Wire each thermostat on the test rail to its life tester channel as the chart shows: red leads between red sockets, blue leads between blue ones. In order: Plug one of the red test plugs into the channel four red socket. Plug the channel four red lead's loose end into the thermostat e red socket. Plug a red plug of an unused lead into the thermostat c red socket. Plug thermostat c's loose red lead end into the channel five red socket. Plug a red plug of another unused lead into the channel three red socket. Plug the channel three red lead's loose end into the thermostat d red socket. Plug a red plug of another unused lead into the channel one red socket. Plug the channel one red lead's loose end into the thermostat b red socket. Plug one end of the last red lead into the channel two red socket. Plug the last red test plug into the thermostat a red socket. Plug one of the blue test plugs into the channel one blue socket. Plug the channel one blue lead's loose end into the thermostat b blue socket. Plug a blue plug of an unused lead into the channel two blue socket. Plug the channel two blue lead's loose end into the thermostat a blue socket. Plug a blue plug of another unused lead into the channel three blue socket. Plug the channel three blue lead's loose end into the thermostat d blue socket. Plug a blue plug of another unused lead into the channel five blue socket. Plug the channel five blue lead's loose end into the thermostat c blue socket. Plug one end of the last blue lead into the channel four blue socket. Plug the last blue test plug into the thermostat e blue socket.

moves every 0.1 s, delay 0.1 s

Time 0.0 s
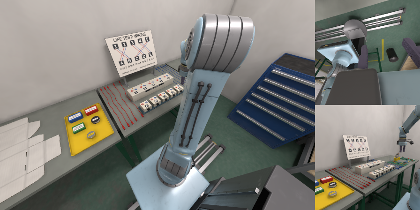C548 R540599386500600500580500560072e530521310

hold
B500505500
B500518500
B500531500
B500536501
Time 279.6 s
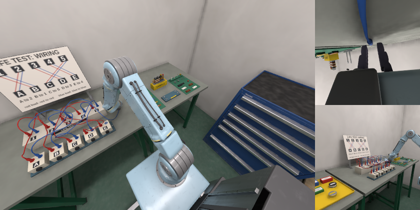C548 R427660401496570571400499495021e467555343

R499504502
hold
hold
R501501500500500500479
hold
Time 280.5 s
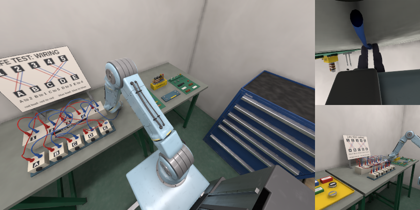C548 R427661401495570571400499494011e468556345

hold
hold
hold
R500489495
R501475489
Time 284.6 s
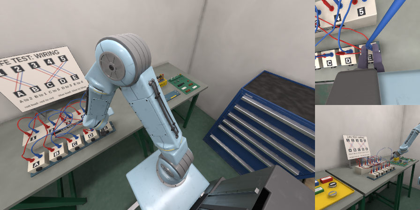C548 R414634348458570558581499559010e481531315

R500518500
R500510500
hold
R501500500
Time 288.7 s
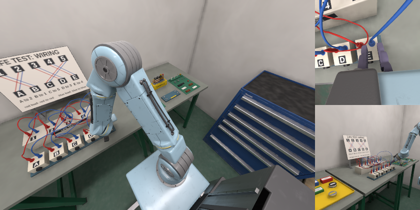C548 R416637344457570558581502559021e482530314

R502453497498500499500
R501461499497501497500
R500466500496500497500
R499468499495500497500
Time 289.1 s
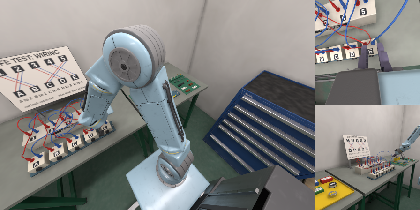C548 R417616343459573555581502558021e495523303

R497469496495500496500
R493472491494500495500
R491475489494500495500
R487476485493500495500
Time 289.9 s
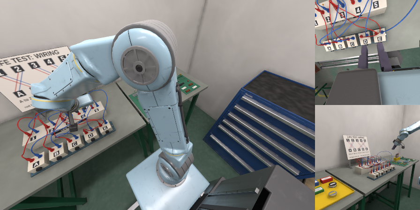C548 R404597328472588538581501558021e492524304

R474501474495500497500
R480501479497500498500
R490500490
hold
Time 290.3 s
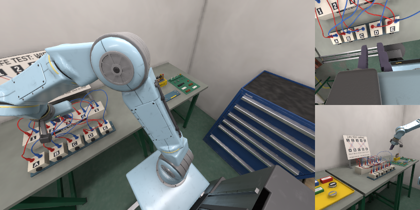C548 R394598317476592532581501558021e484527306

R500500500
hold
hold
hold
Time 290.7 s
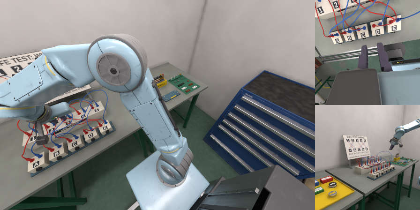C548 R393598317476592532581501558021e483527306

hold
hold
hold
hold
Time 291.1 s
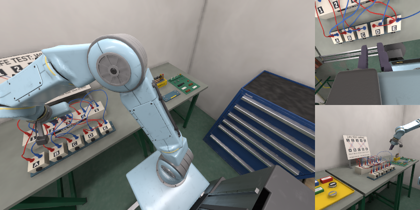C548 R393598317476592532581501558021e483527306

hold
hold
hold
hold
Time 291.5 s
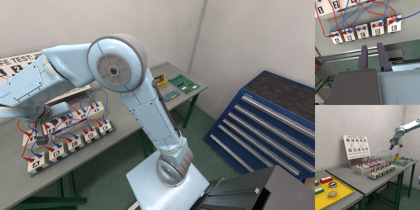C548 R393598317476592532581501558021e483527306

done
